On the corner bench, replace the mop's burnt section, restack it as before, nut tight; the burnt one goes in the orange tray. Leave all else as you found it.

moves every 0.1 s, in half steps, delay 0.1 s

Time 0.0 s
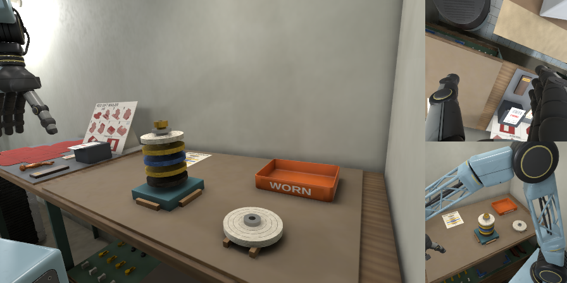C513 R359519414500600500404500528152t500408676i530590678m500590678r470590678e414396328

hold
B499500495
B498500482
R502500500 B496500464
B494500448
R504500500 B492500438
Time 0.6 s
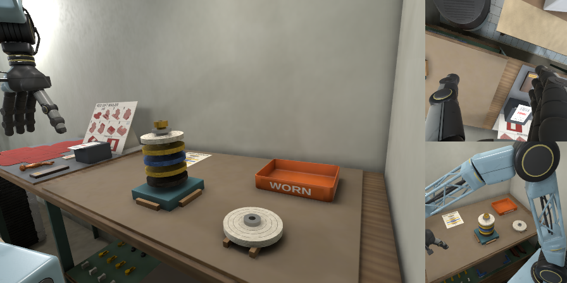C513 R371520418500600500407500536152t500408676i530590678m500590678r470590678e419396327

R504498500 B492500436
B492500440
R500500500 B494500451
B496500467
B497500486
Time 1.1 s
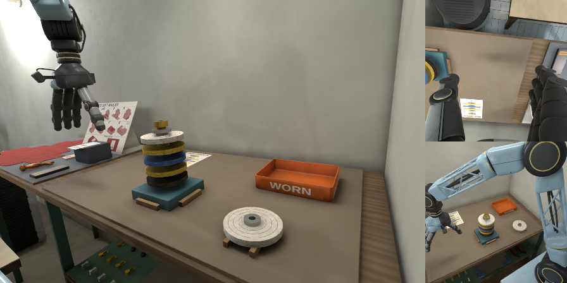C513 R399519420500600500415500553152t500408676i530590678m500590678r470590678e429396322

R496500500 B489500498
B474500502
B459500501
B452500500
B456500500
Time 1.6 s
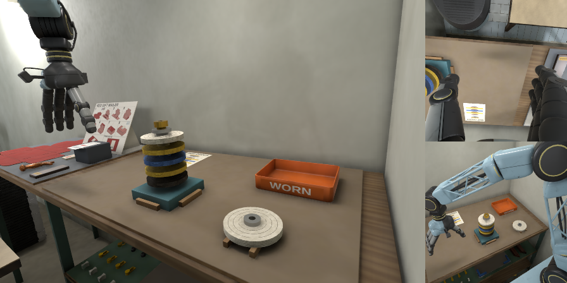C513 R391519408500600500415500553152t500408676i530590678m500590678r470590678e421396310

B468500500
hold
hold
hold
hold
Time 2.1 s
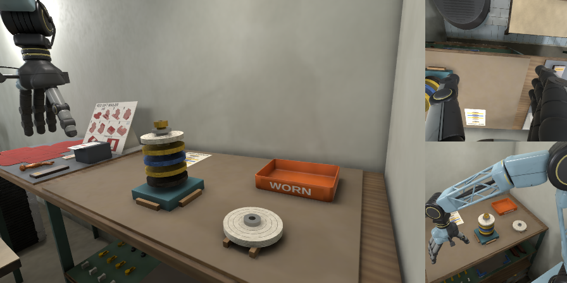C513 R388520402500600500415500553152t500408676i530590678m500590678r470590678e417396304

hold
hold
hold
Ri500503499r500503499
Ri500513494r500513494
Ri500520490r500520490
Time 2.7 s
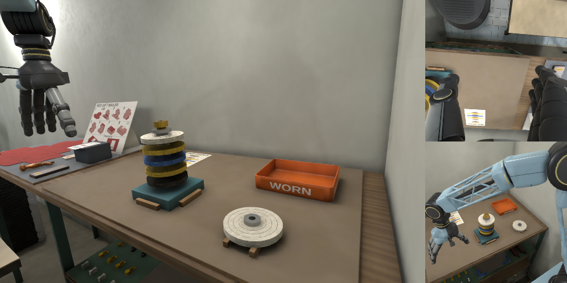C513 R387519402500600500415500553152t500408676i530592678m500590678r470592678e417396304

Ri500528482r500528482
Ri500522485r500522485
Ri500515489r500515489
Ri500507494r500507494
hold
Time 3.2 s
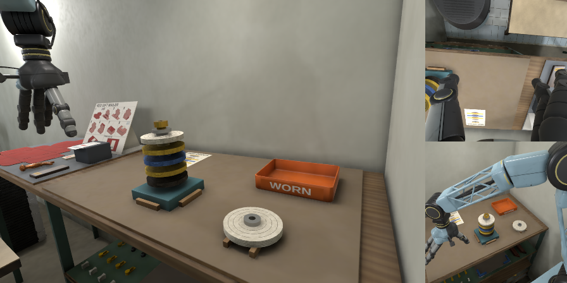C513 R387519402500600500415500553152t500407676i530624658m500590678r470624658e417396304

Ri500501499r500501499
R508494498t500504500m500496500
R518488496t500507500m500493500
R540474492t500510500m500490500
R562460488t500511500m500490500
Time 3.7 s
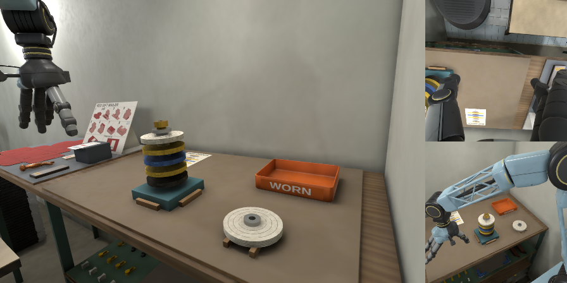C513 R389518401500600500415500553148t500413676i530622659m500585679r470622659e418395301

R582450484t500510499m500490499
R594448482t500508499m500490499
R600452482500500500500t500506499m500489499
R604456482t500506500m500489500
R606462480t500507500m500489500
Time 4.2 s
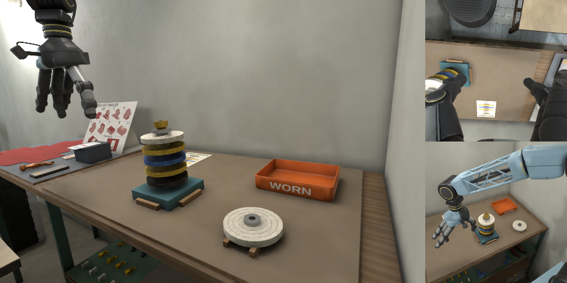C513 R411506397500600500415500553119t500425676i530623659m500568678r470622659e420391289

R606470480t500508500m500489500
R608480480t500508500m500489500
R610486480t500509500m500488500
R612492480t500509500m500488501
R612496480t500509500m500488500
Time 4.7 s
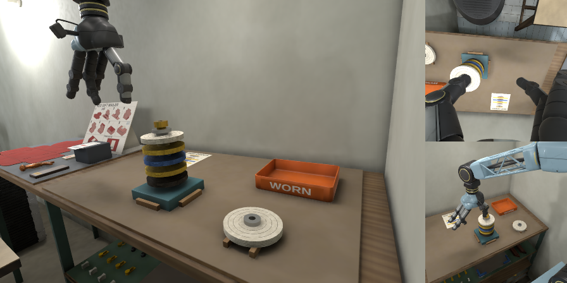C513 R438500392499600500415499553092t500436676i530623659m500551678r470622659e424390284

R608500480t500509500m500488500
R602500482t500509500m500489500
R582500486t500509500m500495500
R556500490t500509500m500496500
R530500494t500510500
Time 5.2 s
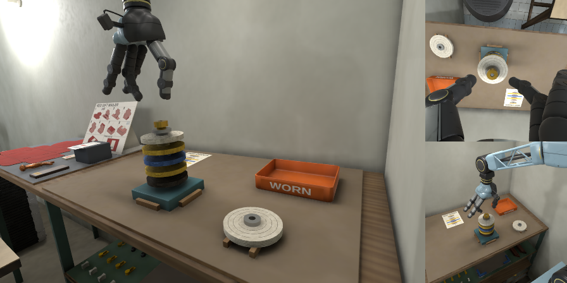C513 R464500388499600500415499553065t500449676i530623659m500537678r470622659e429391285

Rt500512500
Rt500503500
Rt500506499i500501499m500489498r500501499
Rt500502500i500502498m500499500r500502498
Rt500505500m500501500
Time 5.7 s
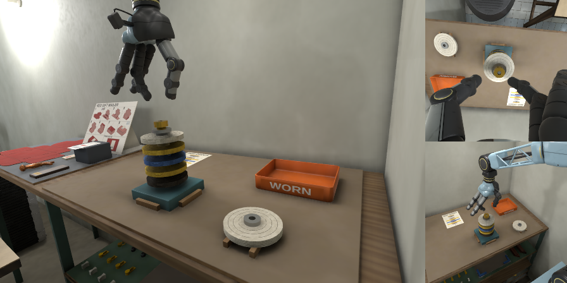C513 R465500388500600500415500553050t500458676i530622659m500531677r470622659e429391285

Rt500504500m500499500
Ri500504496m500503500r500504496
hold
R500500500500504500500
R500504500500518500500i500504496r500504496
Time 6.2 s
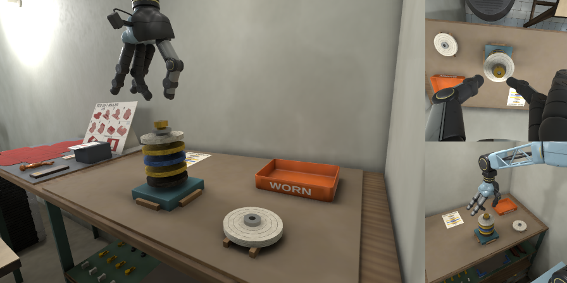C513 R465500388500600500415500553049t500462676i530622660m500534678r470622660e429391285

R500506502500538500500
R498510502500562500500i500503497r500503497
R498512504500580500500
R498514504500586500500
R498514504500586500500
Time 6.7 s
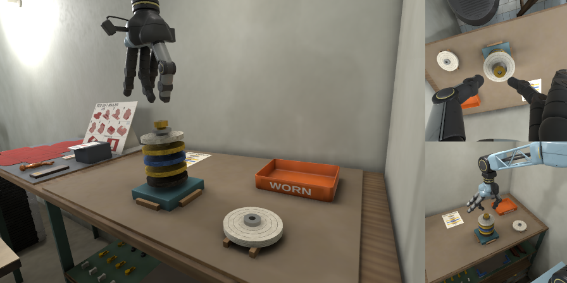C513 R465502389500600500455500590050t500462676i530621660m500535678r470621660e429392286

R498514504500588500500
R498514504500588500500i500503497r500503497
R500514504500588500500
R498514504500586500500
R498514504502586500500i500503497r500503497
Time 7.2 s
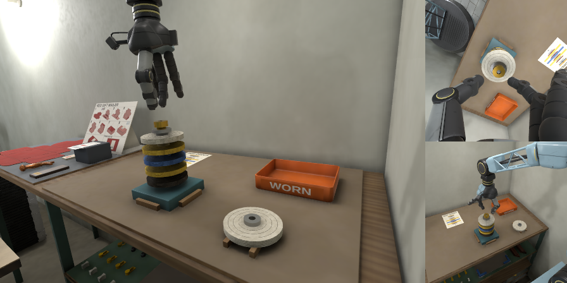C513 R465505389500600499523501597050t500462676i530620661m500535678r470620661e428392289

R498514504502586500500
R498514504500588500500
R498514504500588500500i500503497r500503497
R498516506500590500500
R500524502500590500500i500503497r500503497
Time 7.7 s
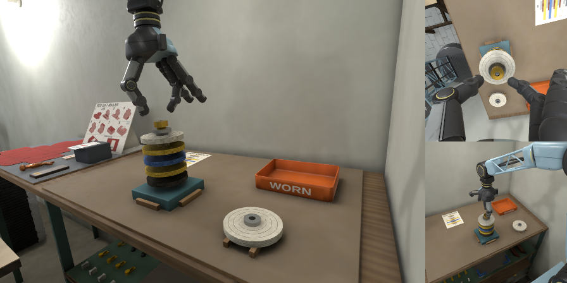C513 R464510391500600500588500547050t500462676i530618663m500535678r470618663e426393292

R500536502500588500500i500503497r500503497
R500538500502578500500i500503497r500503497
R500530500502560500500
R500516500502538500500i500505496r500505496
Rr500506495
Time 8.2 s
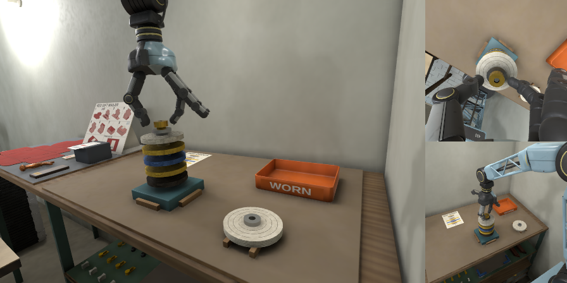C513 R464517391500600500600500491050t500462676i530616665m500535678r470615665e426394296

hold
Ri500505496r500505496
Ri500505496r500505496
Rr500505496
Rr500503497
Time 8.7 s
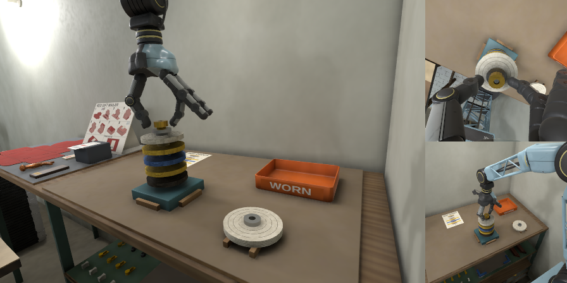C513 R464517391500600500599500487050t500462676i530623658m500535678r470622659e426394296

Ri500502498
Rr500502498
Rt500502500i500502498m500499500
R500498500500504500500t500505500m500496500
R502498500500506500500t500508500m500492500
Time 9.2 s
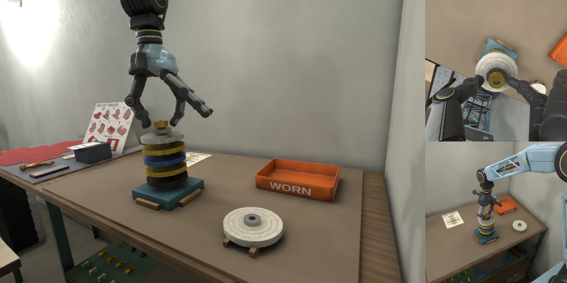C513 R464517391500600500599500486048t500463676i530622659m500534678r470624657e426394296

R502498500500506500500t500511500m500490500
Rt500502500i500502498m500497500
Rt500510497i500499500m500486496r500496504
R498500500500496500500t500517494i500497503m500475490r500493506
R500500500500480500500t500523491i500494505m500466485r500493506
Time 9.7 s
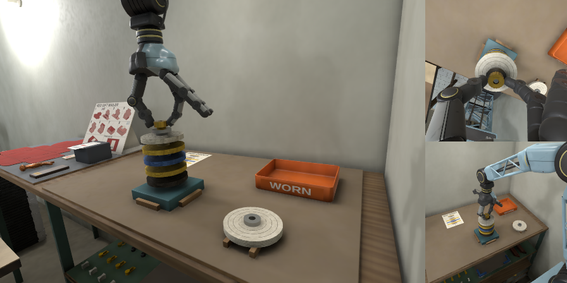C513 R464517391500600500599500486030t500472675i530618663m500526677r470620661e426394296

R500498500500460500500i500493505r500492506
R500498500500436500500t500522492i500492506m500466486r500492506
R500498500500420500500r500492506
R498498500500410500500i500493504r500492505
R500498500500408500500i500496503r500492505
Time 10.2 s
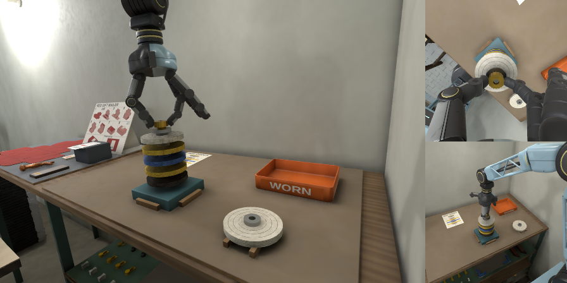C513 R464517391500600500592500539029t500473675i530610669m500525677r470610668e428394295

R500498500500408500500i500496502r500493505
R498498500500410500500i500496502r500492504
R498498500500410500500i500499500r500495503
R500498500500410500500i500504497m500466485r500500499
R498498500500408500500r500498501
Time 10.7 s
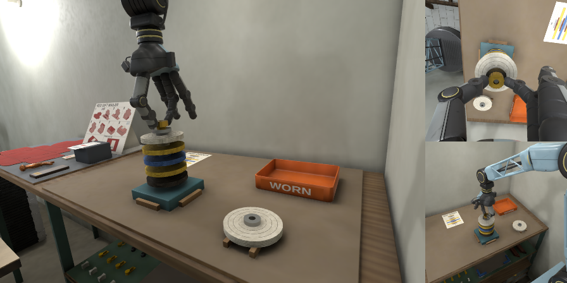C513 R464517391500600500536500593029t500473675i530600675m500525677r470601674e430394294

R498498500498408500500
R498498500498408500500r500495502
R498498500500410500500
R498498498500410500500
R498498498500408500500r500497501
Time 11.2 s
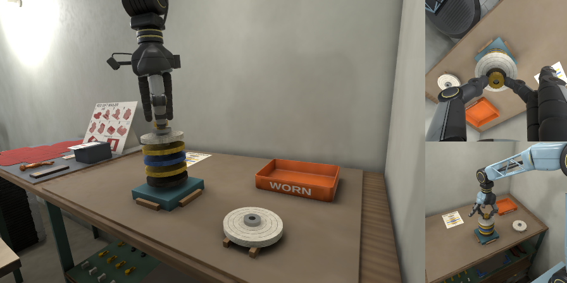C513 R464517391500600500458500591029t500473675i530601675m500525677r470597675e433394293

R498500500500414500500
R498500498500422500500
R498498498498444500500
hold
R498500498500494500500
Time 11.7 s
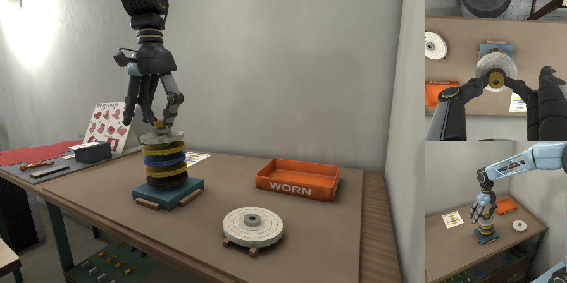C513 R464517391500600500416500554029t500473675i530601675m500525677r470594676e436394292

hold
hold
R498498498t500515495i500505497m500476491
R498496498t500505499i500502499m500493498
Rt500499500i500500501m500500501
Rm500501500
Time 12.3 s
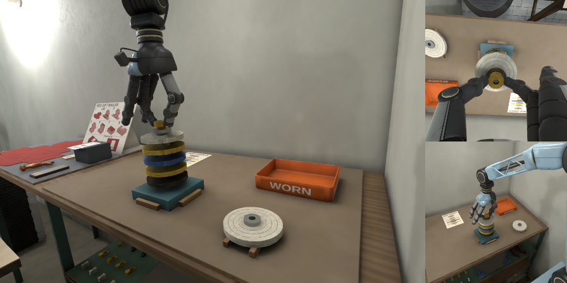C513 R464517391500600500416500554031t500472675i530602674m500526677r470594676e435394292

Rt500500499
Rt500500499i500499501m500501499
Rt500497500i500504498m500504500r500506497
Rt500492500i500512492m500508500r500514493
Rt500487500i500517488m500511500r500520489
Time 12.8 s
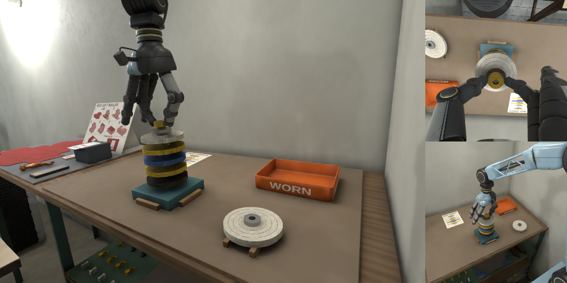C513 R464516391500600500416500554039t500468675i530603673m500530678r470600674e435394292

Rt500487500i500513491m500512500r500519488
R496500504t500488500i500515488m500512500r500516489
R490500508t500488501i500510492m500512501r500511491
R482500512t500488501i500509492m500512501
R480498512t500489500i500505496m500511500r500504497
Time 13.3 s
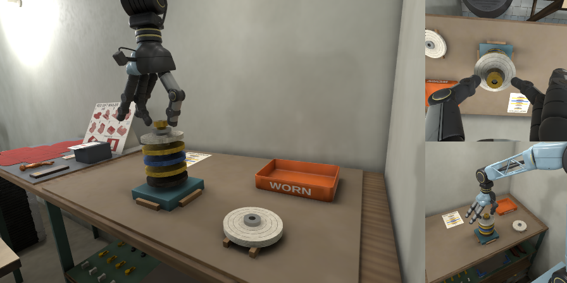C513 R463516392500600500416500554071t500452676i530620662m500546678r470622659e435394293

R480498512i500504496
R482500516i500504496
R486500534i500502498
R488500552
R482500556
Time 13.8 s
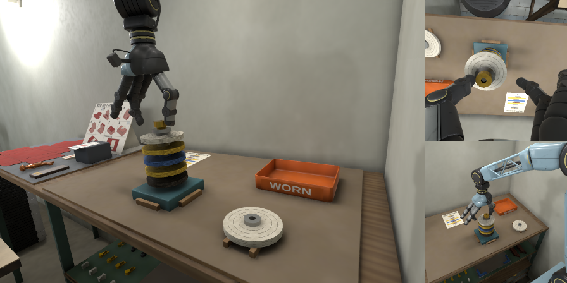C513 R459516399500600500416500554093t500439675i530625657m500555678r470625657e436396297

R468502546t500504501
R452500522t500506501
R444500498t500508501
R446500470t500509501
R458502448t500506500
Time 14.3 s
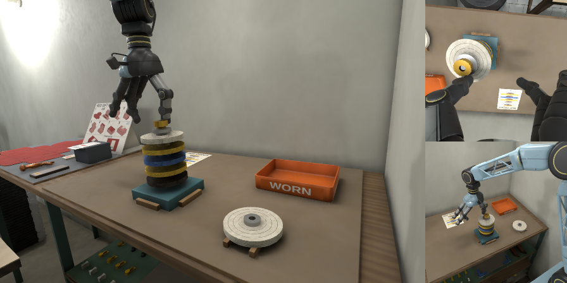C513 R449516404500600500414500552085t500446676i530624657m500555678r470625657e434397300

R484502440
R508502446t500497500
R530502458t500495500
R546500472t500493500
R558500498t500491500
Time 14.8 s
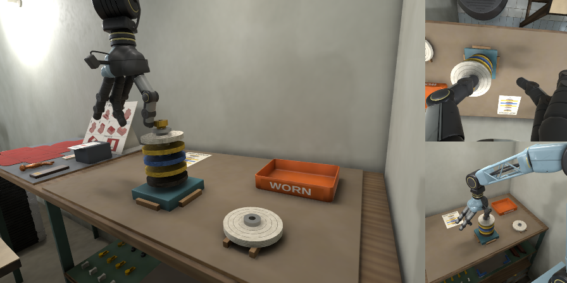C513 R450516393500600500416500554081t500450676i530624657m500555678r470625657e431393292

R558500524t500489500
R544500548t500492500
R518502558
R490500552t500502500
R472500542t500504500
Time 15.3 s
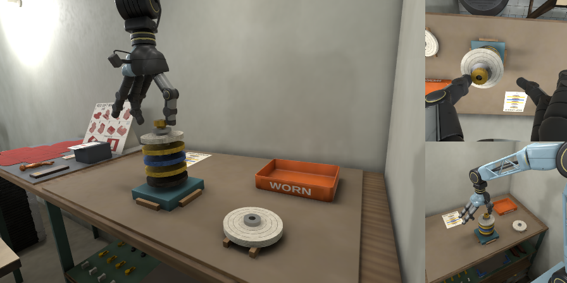C513 R458516402500600500416500555096t500435676i530624657m500555678r470625657e437397299

R454500522t500506500
R446500500t500509500
R444500472t500512501
R456502450t500510501
R480506436
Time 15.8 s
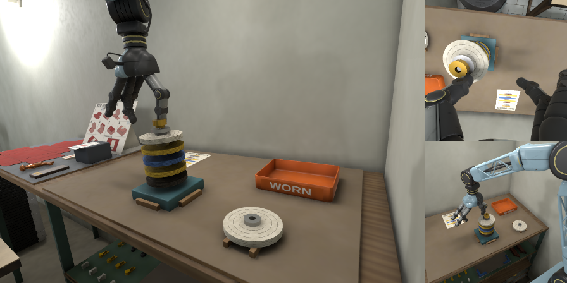C513 R448516403500600500414500552085t500446676i530624657m500555678r470625657e433396298

R508500442t500499500
R532500458t500496500
R546500474t500493500
R556502498t500491500
R558500520t500489500
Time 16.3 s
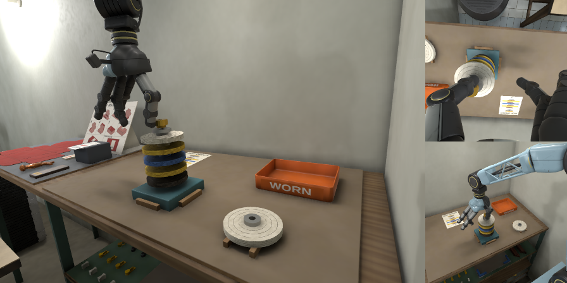C513 R451516392500600500416500555082t500450676i530624657m500555678r470625657e432394292

R542502526t500491500
R514502518
hold
Rt500502500
Rt500504500
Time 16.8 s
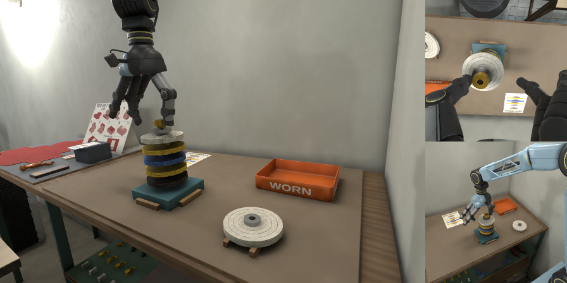C513 R457516396500600500416500555095t500437676i530624657m500555678r470625657e434395295

R500500500t500505500
Rt500505500
Rt500506500
Rt500507500
R500500512t500507500
R504500534t500508500
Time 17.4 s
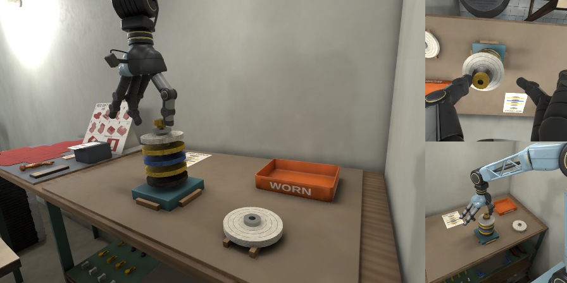C513 R458516396500600500416500554094t500438676i530624657m500555678r470625657e435395295

R498500548t500509500
R480500550t500510500
R460498534t500511500
R446500512
R444500486t500511500
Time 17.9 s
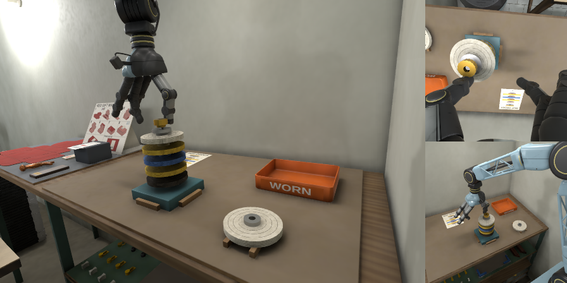C513 R453516406500600500415500553088t500444676i530624657m500555678r470625657e436398301

R450500460
R474500446t500501500
R496500446t500498501
R520500454t500494501
R538500468t500492501
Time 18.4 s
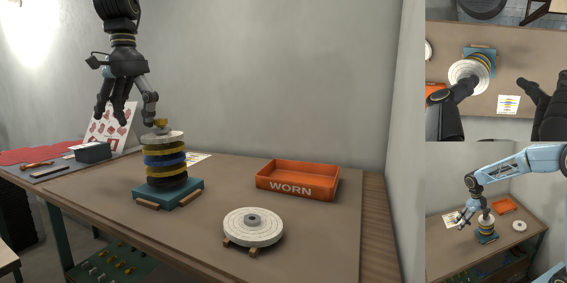C513 R448516394500600500416500554080t500451676i530624657m500555678r470625657e431394293

R550500488t500490500
R556500514t500490500
R548500538t500491499
R528502556t500496500
R502500556
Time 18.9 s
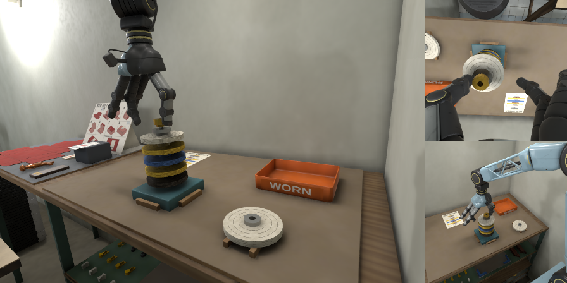C513 R458516399500600500417500555096t500436676i530624657m500555678r470625657e435396296

R482500550t500503500
R464500536t500506500
R448500514t500509500
R442500490t500512501
R444500462t500514501
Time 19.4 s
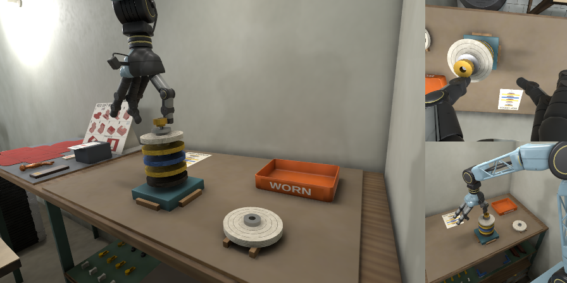C513 R449516405501600500414500552091t500441675i530624657m500555678r470625657e435397301

R466504444t500510501
R494504436
R520502452t500498500
R540500468t500496500
R554502488t500494500
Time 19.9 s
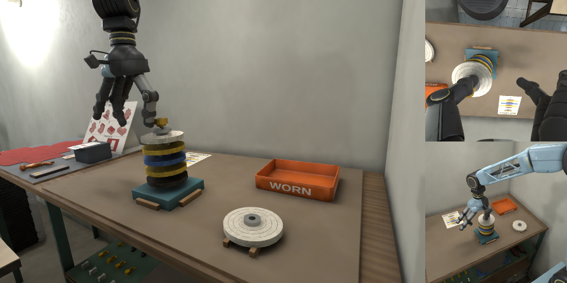C513 R449516393500600500416500554082t500449676i530624657m500555678r470625657e431393292

R564500508t500493500
R560500514t500494500
R550502500
R538500482t500499500
R526498482t500501500
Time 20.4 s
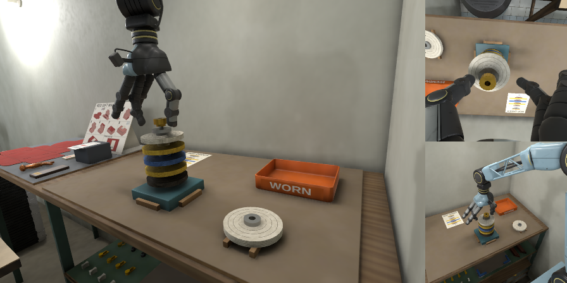C513 R463516392500600500416500554090t500442676i530624657m500555678r470625657e435394293

R516500492t500501500
hold
hold
hold
hold
hold
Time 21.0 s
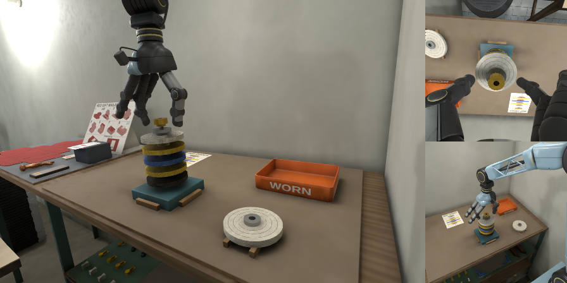C513 R464516391500600500416500554090t500442676i530624657m500555678r470625657e435394292

R500496500t500501500m500498500
R500492500t500505500m500494500
R500492498t500508500m500491500
Rt500511500m500489500
R500500500t500511500m500489500
Rt500511500m500488500
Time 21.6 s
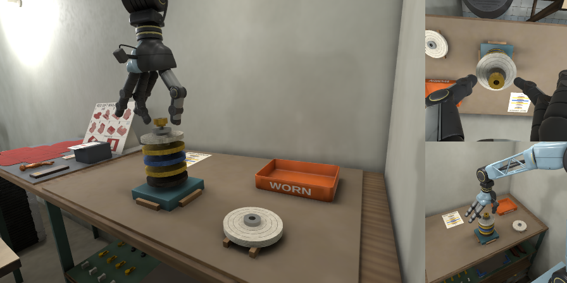C513 R464515391500600500416500554069t500452676i530624657m500544678r470625657e435394291

Rt500512500m500488500
Rt500512500m500488500
Rt500512500m500488500
Rt500512500m500489500
Rt500511500m500495500
